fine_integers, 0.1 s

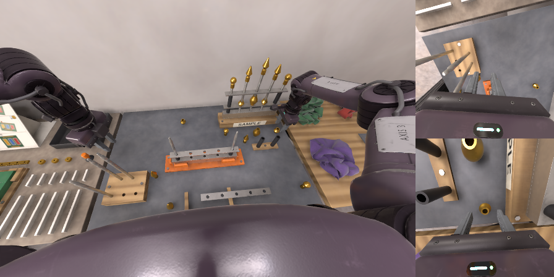R 566 -466 907, 0 0 -100, 100 -1 0, 56. L 427 323 1082, 0 0 -100, 96 -29 1, 27. Base. Camera 126 -8 1518, 55 -6 -83, -11 -99 0
56579,-46577,90700,22320,22073,-60,5584,42688,32298,108154,25213,18648,16,2702,0,0,0

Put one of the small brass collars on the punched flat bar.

56666,-46421,88795,22263,22219,45,5584,42709,32291,108143,25204,18643,2,2702,-5,-7,2
